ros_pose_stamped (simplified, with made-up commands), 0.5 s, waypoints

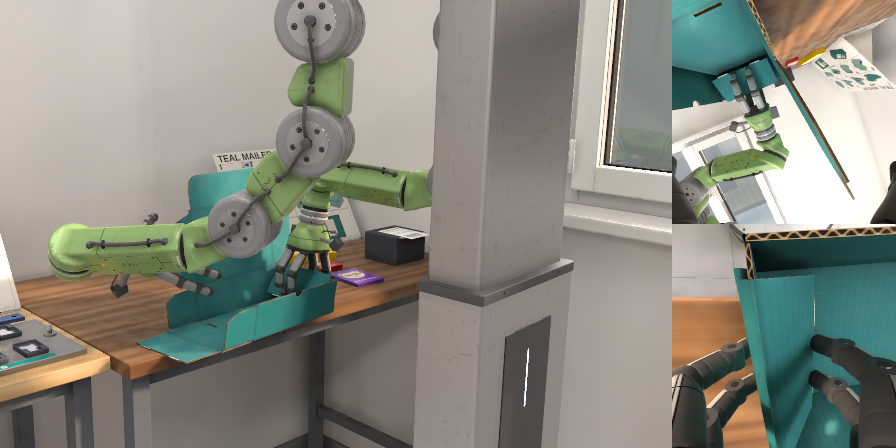R 414 -99 834, 8 16 -98, 0 99 16, 43, tips 18 -29 146, 18 30 146, -18 30 146, -18 -26 146. L 469 156 951, 11 -98 -19, 92 2 39, 126, tips 19 101 128, 18 -101 130, -18 -100 130, -18 101 130. Base. Camera -719 1044 1324, 66 -73 -21, -74 -67 2
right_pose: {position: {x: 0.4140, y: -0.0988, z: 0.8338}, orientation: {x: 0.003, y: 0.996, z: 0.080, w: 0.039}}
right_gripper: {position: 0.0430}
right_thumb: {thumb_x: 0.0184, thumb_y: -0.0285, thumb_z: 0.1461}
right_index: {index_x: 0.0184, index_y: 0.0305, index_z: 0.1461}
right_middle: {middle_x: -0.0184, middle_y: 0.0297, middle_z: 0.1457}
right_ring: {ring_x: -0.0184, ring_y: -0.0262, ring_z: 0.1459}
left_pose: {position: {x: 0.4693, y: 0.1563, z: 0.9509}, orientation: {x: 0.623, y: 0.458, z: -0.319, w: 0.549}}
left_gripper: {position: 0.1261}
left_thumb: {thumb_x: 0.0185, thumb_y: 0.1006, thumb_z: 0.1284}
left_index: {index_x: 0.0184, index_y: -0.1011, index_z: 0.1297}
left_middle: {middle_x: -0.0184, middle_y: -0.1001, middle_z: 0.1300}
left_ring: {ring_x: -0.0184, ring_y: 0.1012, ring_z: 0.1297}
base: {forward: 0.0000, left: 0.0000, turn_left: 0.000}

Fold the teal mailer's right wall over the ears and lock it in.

right_pose: {position: {x: 0.4136, y: -0.0978, z: 0.8342}, orientation: {x: 0.004, y: 0.995, z: 0.095, w: 0.038}}
right_gripper: {position: 0.0426}
right_thumb: {thumb_x: 0.0184, thumb_y: -0.0293, thumb_z: 0.1460}
right_index: {index_x: 0.0184, index_y: 0.0312, index_z: 0.1460}
right_middle: {middle_x: -0.0184, middle_y: 0.0305, middle_z: 0.1456}
right_ring: {ring_x: -0.0184, ring_y: -0.0272, ring_z: 0.1457}
left_pose: {position: {x: 0.4638, y: 0.1844, z: 0.9455}, orientation: {x: 0.625, y: 0.463, z: -0.319, w: 0.542}}
left_thumb: {thumb_x: 0.0185, thumb_y: 0.1017, thumb_z: 0.1266}
left_index: {index_x: 0.0184, index_y: -0.1025, index_z: 0.1283}
left_middle: {middle_x: -0.0184, middle_y: -0.1019, middle_z: 0.1280}
left_ring: {ring_x: -0.0184, ring_y: 0.1025, ring_z: 0.1286}
